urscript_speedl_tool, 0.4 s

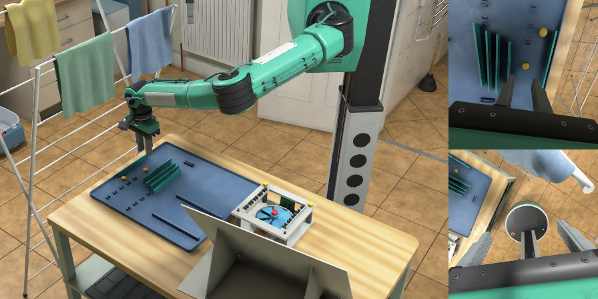R -111 721 1817, 0 100 0, -6 0 100, 110. L -253 1061 1500, 1 100 0, -76 1 65, 28. Base. Camera 2018, 0 58 82, 100 -1 0

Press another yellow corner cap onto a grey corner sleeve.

speedl(in_tool([-0.001, 0.000, 0.000, 0.00, 0.00, 0.00]), a=5) # right
rq_move(0) # right
speedl(in_tool([0.004, 0.016, 0.102, 0.00, 0.00, 0.00]), a=5) # left
rq_move(190) # left
set_base([0.000, 0.000, 0.000])
